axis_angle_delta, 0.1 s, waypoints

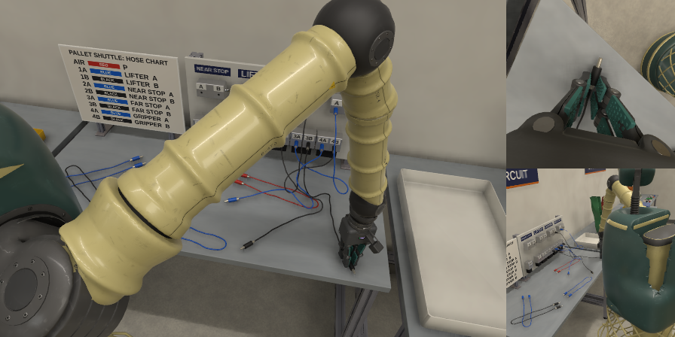R 693 -422 799, 0 0 -100, -74 67 0, 12. Base. Camera 3 -553 1665, 63 43 -65, 59 -81 3

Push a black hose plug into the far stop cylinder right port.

position: 0.4 0.2 3.2; rotation: -0.13 -0.29 0.95 0.6; gripper: 0.0
base: 0.0 0.0 0.0
